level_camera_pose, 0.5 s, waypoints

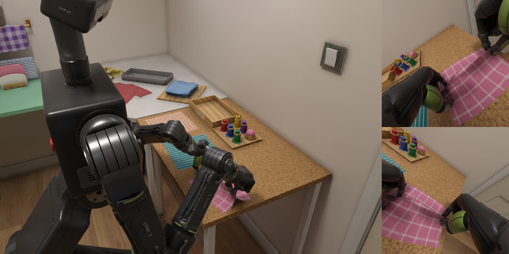R 132 682 711, -8 99 10, 86 2 52, 0, tips 16 39 124, 17 53 125, 6 45 63, -10 43 56, -22 42 51. L 44 716 837, 6 99 -13, -89 0 -45, 22, tips 16 -20 125, 16 -70 125, 6 -43 71, -10 -41 63, -22 -39 57. Base. Camera 731, -1 52 85, 100 1 0
R533670428492599510586502552000t500500500i500500500m500500500r500500500l500500500 L511679459506599487411500455022t500500500i500500500m500500500r500500500l500500500 B500500500

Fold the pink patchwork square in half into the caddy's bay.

Rt503527488i505474486 L511679459497599483411490455020t499499499i499498500m500500502r500500501l501500502
